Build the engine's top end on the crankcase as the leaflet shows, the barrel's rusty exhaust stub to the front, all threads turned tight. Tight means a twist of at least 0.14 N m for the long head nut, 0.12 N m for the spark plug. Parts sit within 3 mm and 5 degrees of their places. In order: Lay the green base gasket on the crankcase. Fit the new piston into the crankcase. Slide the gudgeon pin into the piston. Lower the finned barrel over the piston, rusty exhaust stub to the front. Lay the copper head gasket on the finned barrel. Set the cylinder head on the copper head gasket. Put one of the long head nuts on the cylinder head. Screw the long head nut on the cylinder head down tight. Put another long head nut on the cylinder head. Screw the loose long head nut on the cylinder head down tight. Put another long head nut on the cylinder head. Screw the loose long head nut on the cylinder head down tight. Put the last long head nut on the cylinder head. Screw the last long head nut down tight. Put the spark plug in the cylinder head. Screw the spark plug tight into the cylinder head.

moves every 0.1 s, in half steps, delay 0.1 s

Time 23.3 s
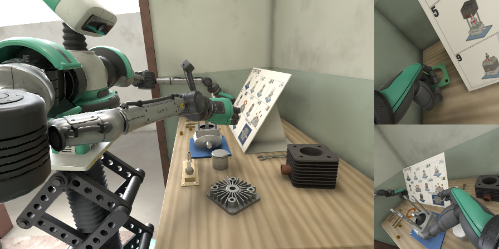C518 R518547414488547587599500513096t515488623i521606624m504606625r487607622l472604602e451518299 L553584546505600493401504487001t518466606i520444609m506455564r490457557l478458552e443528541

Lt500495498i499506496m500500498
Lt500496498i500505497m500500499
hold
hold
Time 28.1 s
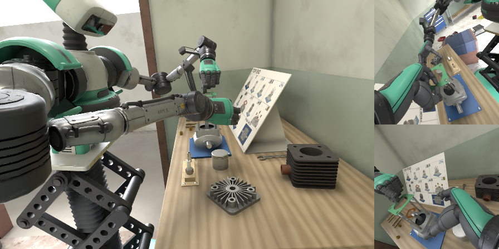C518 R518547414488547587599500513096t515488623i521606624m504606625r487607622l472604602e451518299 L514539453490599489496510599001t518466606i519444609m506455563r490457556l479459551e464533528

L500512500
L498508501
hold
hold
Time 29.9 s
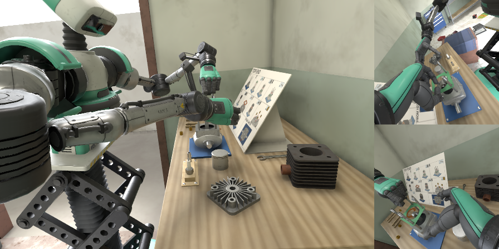C518 R518547414488547587599500513096t515488623i521606624m504606625r487607622l472604602e451518299 L514544453490599490496510599002t518467606i519444609m506455563r490457556l479459551e462535528

Lt500507500i499490499m500502507r500503504l500501503
Lt500504500i499492499m500502507r500502506l501502506
Lt500501500m500500506r500501503l500502505
Lt500499500m500499505r500500502l500500503
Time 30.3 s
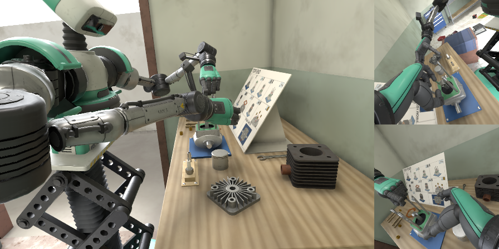C518 R518547414488547587599500513096t515488623i521606624m504606625r487607622l472604602e451518299 L514544453490599490496510599013t517473606i518433608m506457571r490460562l479461556e462535528

Lr500500502l500500502
hold
Lr500500502
Lr500500503l500500501
Lr500500503
L500498500r500500503
L500486500
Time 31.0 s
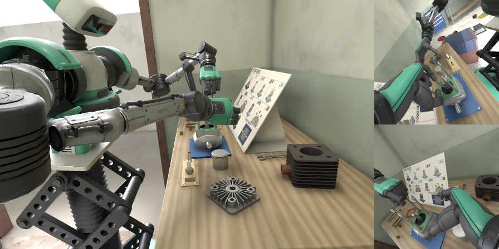C518 R518547414488547587599500513096t515488623i521606624m504606625r487607622l472604602e451518299 L514544453490599489496510599013t517473606i517433608m506456574r490460565l478461559e462535528

L500470500
L500456500r500500499
L498450501
L498448501
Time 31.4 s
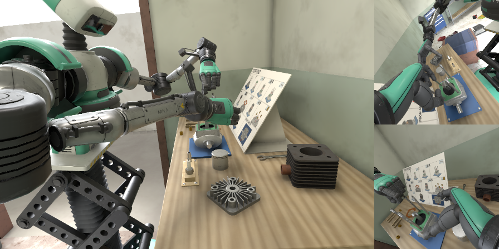C518 R518547414488547587599500513096t515488623i521606624m504606625r487607622l472604602e451518299 L514539453490599490496510599013t517473606i517433608m506456574r490460567l478461559e464533528

L500452500
L499470498
L500488500
hold
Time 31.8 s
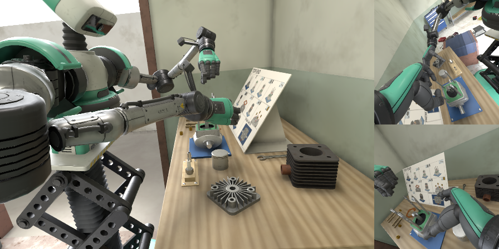C518 R518547414488547587599500513096t515488623i521606624m504606625r487607622l472604602e451518299 L514530453490599489496510599013t517473606i517433608m506456574r490460566l478461559e468530526

hold
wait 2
Ri501500500r500492501l500499501
Ri502500500m501500500r500462496l502480507
Ri502500500m502500500r502437471l505448498
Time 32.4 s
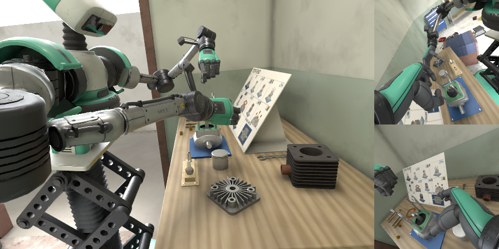C518 R518547414488547587599500513096t515488623i521606624m504606625r488605622l472604602e451518299 L514529453490599489496510599013t517473606i517433608m506456574r490460566l478461559e468530526

Rm502500500r502448450l507438471
Rr502475452l505460452
Rr501496474l502488464
Rl500501483
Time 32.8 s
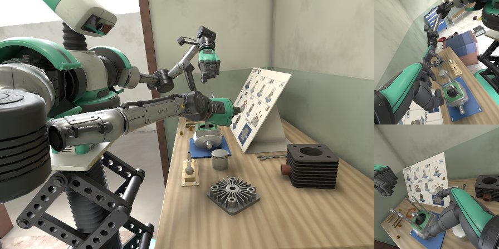C518 R518547414488547587599500513096t515488623i523606624m506606625r490540571l479537569e451518299 L514529453490599489496510599013t517473606i517433608m506456574r490460566l478461559e468530526

hold
R499502498496496495500t500505501i500492501m500494500r500500499l500500497 L502500506497494503500
R498508494487490483500t500511501m500489500 L505500517491482513500
R496512493480484475500t500508501i501493500m500489500 L508502527487474519500
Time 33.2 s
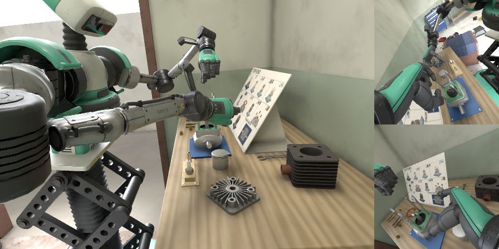C518 R518547413488548587599499514096t515489623i523603625m506605625r490540567l478539560e451518299 L514530453489599489495511599013t517473606i517433608m506456574r490460566l478461559e467530526

R496516493477482473500t500506500i501495500m500495500 L509504531485470521500
R495516491476482474500t500504501i500497501r500500499 L509508529484470522500
R495516491476482474500t500515501i499493501m500494500r500500498l501501498 L509512529484470522500e459500529
R495514491477482471500t500504500i500498500m500498500r500501500l501500500 L509514529485472521500
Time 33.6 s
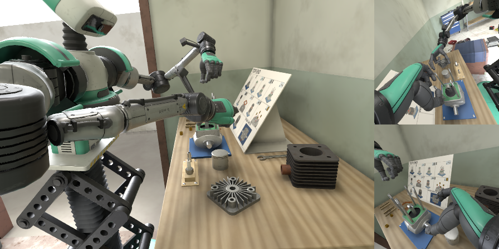C518 R517551411488564576595484528081t515499624i524595626m506595625r490540566l478539560e451516299 L516530458479594475472519594013t517473606i517433608m506456574r490460566l478461559e461531531

R494514493477482471500t500509500i500495500m500495500r500501498l501500499 L506516527485472521500
R493514492477482473500t500493499i500503499m500502500r500500501l500500501 L506516525485470521500
R493516492477482473500 L504514522485470521500
R495516491477484473500 L504514520485470521500
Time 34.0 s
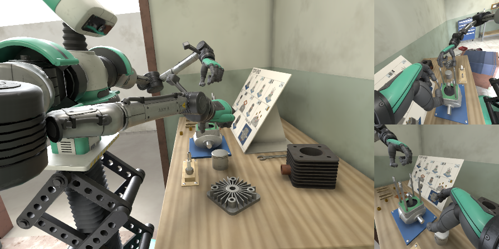C518 R516555409494579561584471545072t515505625i523591626m506592625r490540566l479539559e451515299 L517534464471586458447523582013t517473606i517433608m506456574r490460566l478461559e450531538

R495516491476484474500 L503514518485472521500
R493516492475482472500 L503516518485472521500
R494518493477482471500 L505518515484470522500
R494518493477482473500 L503518516484470522500
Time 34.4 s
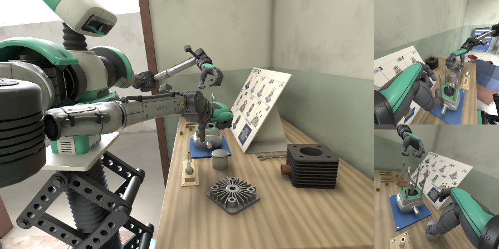C518 R515559406504588546571465561078t515500624i523594625m506593625r490540566l479539560e451515299 L518537467469576442428521566013t517473606i517433608m506456574r490460566l478461559e441528542

R493518492477482473500e499490498 L503520516485470521500
R493516492477482473500 L503520518485470521500
R493516492476484474500 L503520518485470521500e461446516
R491518492476484474500 L501522516485472521500e467432514
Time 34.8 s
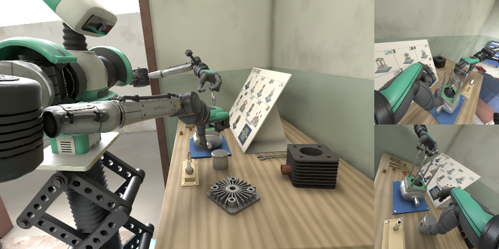C518 R514563404515593534557463574078t515500624i523594625m506593625r490540566l479539560e451513299 L519540470472565429414516549013t517473606i517433608m506456574r490460566l478461559e434523545

R491518492477482473500 L500522515485472521500
R493522490477482473500 L502526514484470522500
R495518489477482473500 L503522516484470522500
R494516493481486479500 L502520512488478516500
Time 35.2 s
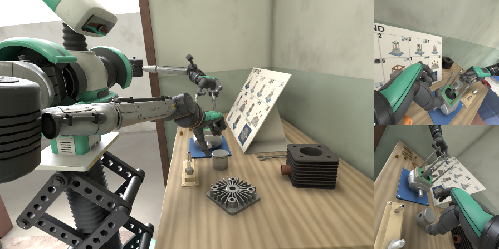C518 R514567402530593521540468586078t515500624i523594625m506593625r490540566l479539560e451514298 L520544473479553418404506528013t517473606i517433608m506456574r490460566l478461559e428509547

L500510506494488508500
hold
R500498500
hold
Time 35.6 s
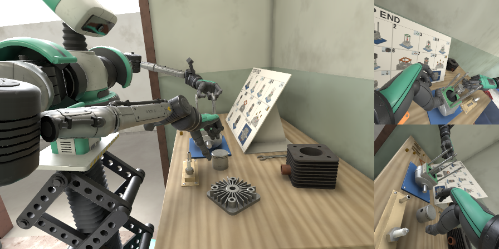C518 R513569401538591515531472591078t515500624i523594625m506593625r490540566l479539560e451514298 L520547475485547413401500517013t517473606i517433608m506456574r490460566l478461559e427504547

hold
R512504505493500512500
R522506510489498526500
R527508513487498533500
R526508511485498534500
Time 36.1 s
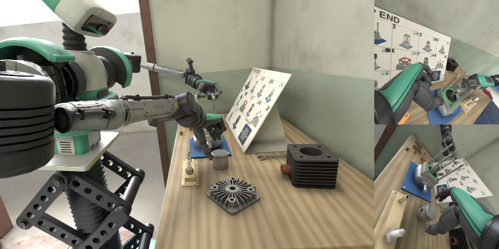C518 R515570402529595512533478592078t515500624i523594625m506593625r490540566l479539560e456512301 L520547475485547413401500517013t517473606i517433608m506456574r490460566l478461559e427504547

R526508511484498532500
R522510512488498531500
R516514510492498521500
R510520505493498512500
